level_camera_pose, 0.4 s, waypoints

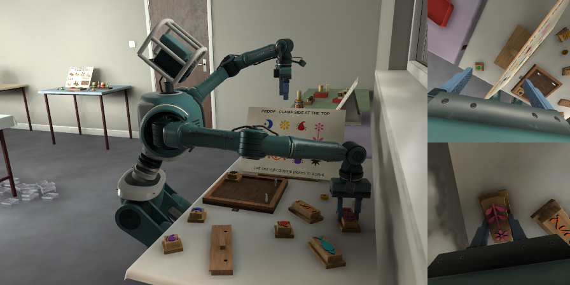R 398 555 993, 0 100 0, -99 0 15, 40. L 300 256 1555, 0 100 0, -4 0 -100, 110. Base. Camera 580, -1 29 96, 100 4 0
R600639498500600500401500515040 L575564639500600500496500400110 B500500500

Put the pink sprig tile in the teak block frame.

R599636498500600500401500515029
